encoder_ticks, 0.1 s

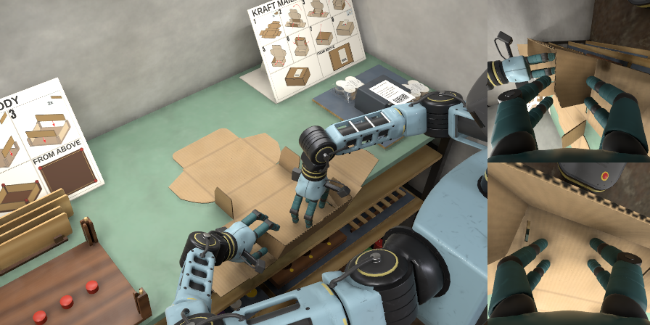R joints 69 19 -86 91 -110 87 141, 441 -15 817, 0 0 -100, -36 93 0, 60, tips 18 -38 131, 19 38 131, -19 38 131, -19 -38 131. L joints 67 72 -95 107 -36 39 86, 428 149 863, 11 -85 -51, -1 51 -86, 50, tips 19 33 131, 19 -33 131, -19 -33 131, -19 33 131. Torso joints 665. Base. Camera -136 660 1808, 57 -46 -69, -63 -78 0
2837,2260,1069,3083,800,3043,3651,60,18,-38,131,19,38,131,-19,38,131,-19,-38,131,2807,2866,963,3267,1636,2492,3026,50,19,33,131,19,-33,131,-19,-33,131,-19,33,131,665,0,0,2048

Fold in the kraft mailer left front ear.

2829,2259,1064,3078,793,3033,3650,63,18,-38,130,19,40,132,-19,38,131,-19,-38,132,2817,2790,960,3226,1617,2462,3066,50,19,33,131,19,-33,131,-19,-33,131,-19,33,131,664,0,0,2048
